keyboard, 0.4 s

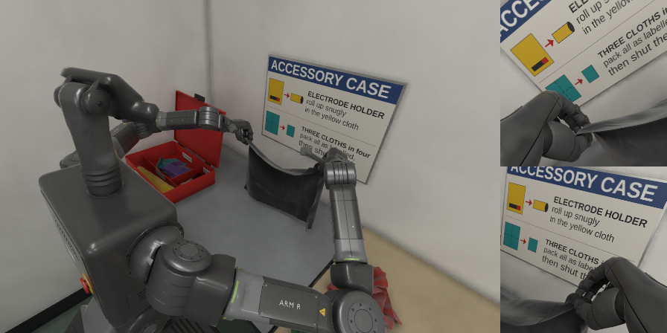R 266 441 685, -10 80 60, 54 -46 70, 1, tips 16 43 122, 22 58 125, 4 59 125, -13 54 122, -27 56 109. L 13 478 908, 33 92 21, -65 38 -65, 0, tips 16 -43 122, 22 -56 125, 4 -56 124, -13 -52 122, -28 -54 109. Base. Camera 1559, 3 55 83, 100 -5 0

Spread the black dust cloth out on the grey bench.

R> d11 f14 s2 k1 q1 j2 x1 L> a8 r16 w18 i4 q1 j1
